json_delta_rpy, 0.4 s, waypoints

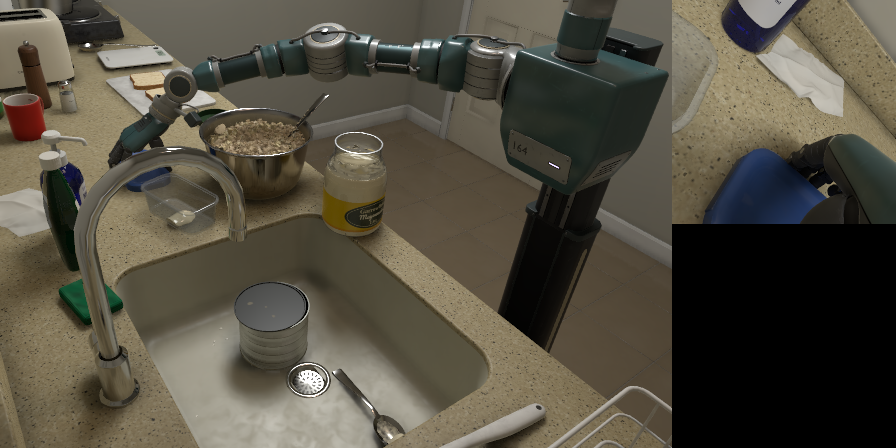R 639 -600 183, 0 -13 -99, 100 0 0, 94, tips 15 -9 124, 21 101 125, 4 100 125, -13 100 122, -27 93 108. Camera 942 525 824, -50 -66 -56, -82 57 7

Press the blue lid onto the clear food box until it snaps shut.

{"arm": {"position": {"x": 1.0, "y": 0.9, "z": 14.0}, "rotation": {"roll": 0.0, "pitch": 0.1, "yaw": 0.0}, "grip": 0.83, "thumb": {"thumb_x": 0.7, "thumb_y": 35.5, "thumb_z": 2.9}, "index": {"index_x": 0.0, "index_y": -17.0, "index_z": 2.9}, "middle": {"middle_x": 0.7, "middle_y": -13.1, "middle_z": 0.1}, "ring": {"ring_x": 0.1, "ring_y": -5.1, "ring_z": 0.9}, "little": {"little_x": -0.8, "little_y": 3.5, "little_z": -1.9}}}
